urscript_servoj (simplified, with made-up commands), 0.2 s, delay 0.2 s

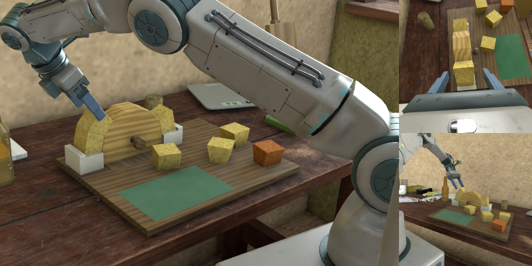R joints -40 59 -23 53 -13 82 111, 667 215 156, 8 -56 -82, -99 -14 0, 81. Torso joints 463. Camera -338 581 569, 77 -50 -40, -52 -85 5
servoj([-0.6942, 1.0286, -0.4043, 0.9281, -0.2293, 1.4238, 1.9308])
rq_move(67)
set_torso([0.463])

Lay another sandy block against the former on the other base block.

servoj([-0.6539, 0.8625, -0.4425, 1.1032, -0.1572, 1.4362, 2.0438])
rq_move(94)
